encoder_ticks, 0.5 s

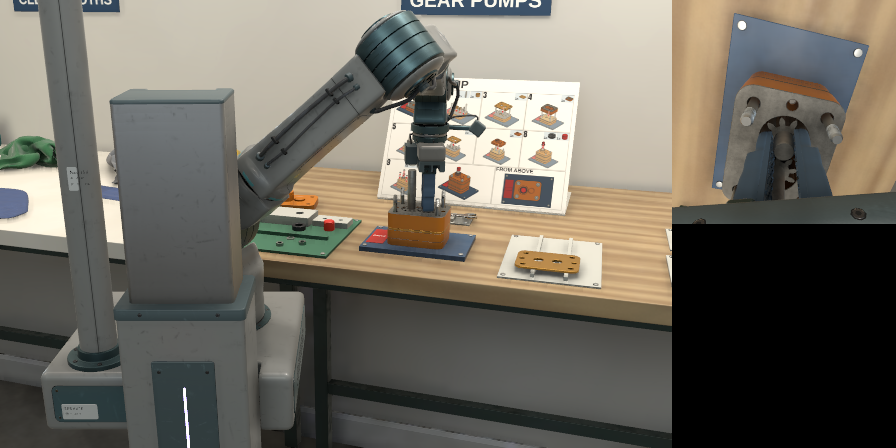R joints -70 -47 -95 111 -50 72 81, 330 -356 80, 0 0 -100, -100 0 0, 15. Torso joints 447. Camera -1068 -212 492, 95 2 -31, 2 -100 -1
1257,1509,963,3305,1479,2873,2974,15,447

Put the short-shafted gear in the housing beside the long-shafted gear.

1257,1509,963,3305,1479,2873,2973,30,447
